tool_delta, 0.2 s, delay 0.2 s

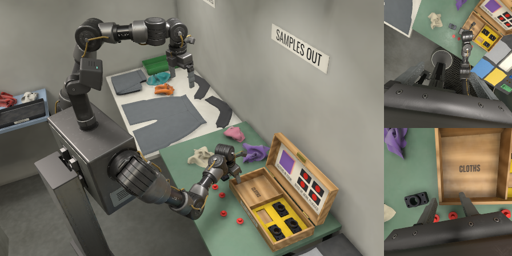R 95 1284 1223, 22 97 13, 54 -1 -84, 54. L -106 696 1217, 0 100 0, 65 0 -76, 110. Base. Camera 1376, -6 61 79, 100 9 0

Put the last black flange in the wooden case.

R502417507501500496500
